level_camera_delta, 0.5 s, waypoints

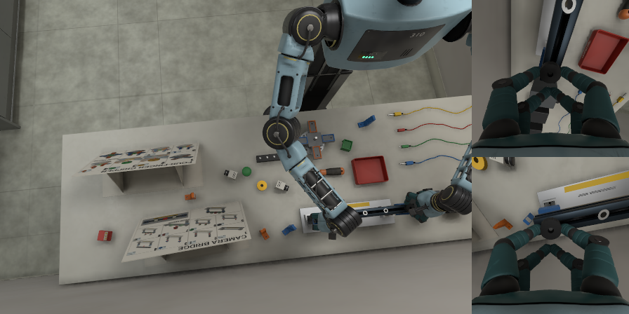R 311 1107 32, 0 100 0, 100 0 -9, 24, tips 18 -20 130, 19 21 131, -19 5 130, -19 -5 130. L 638 1106 91, 1 100 0, -34 1 94, 25, tips 19 20 130, 19 -21 131, -19 -5 131, -19 6 130. Base. Camera 1315, 1 97 24, 100 -1 0

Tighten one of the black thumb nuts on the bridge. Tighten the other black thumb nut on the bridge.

R483500516500653500485t500514495i500478491m500482490r500519489 L495500478500646500485t500486495i500523491m500521488r500480488 B500500500
